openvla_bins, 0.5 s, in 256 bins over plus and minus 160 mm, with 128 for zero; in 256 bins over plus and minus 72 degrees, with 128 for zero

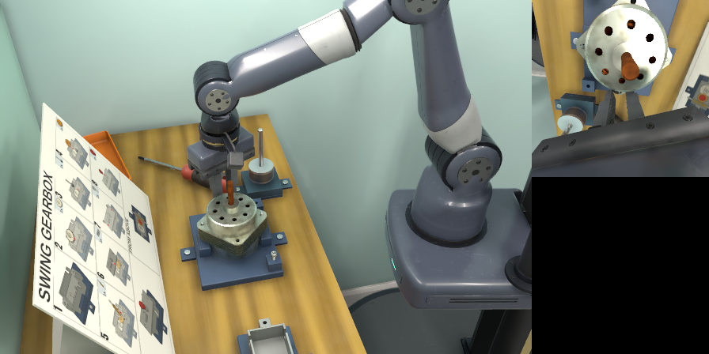R -75 30 1081, 2 77 64, -79 40 -46, 19. Base. Camera 791, -1 -77 -63

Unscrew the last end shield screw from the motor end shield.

131 128 129 129 191 180 32 128 128 128
